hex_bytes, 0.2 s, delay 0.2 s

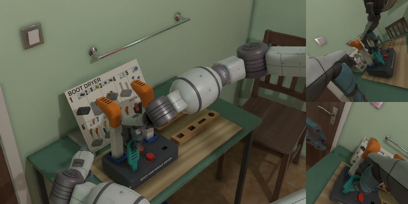R -78 975 1110, -5 100 4, -65 -6 75, 11, tips 21 41 153, 30 71 155, 5 73 155. L -220 971 945, 0 91 42, 0 42 -91, 119, tips 22 14 152, 30 -130 154, 6 -130 154. Base. Camera 1183, 0 58 82, 100 0 0

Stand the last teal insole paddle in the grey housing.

800800800800800800BB98027FB80280080F8028008207FF800800800800800800000800800800800800800800800800800800800
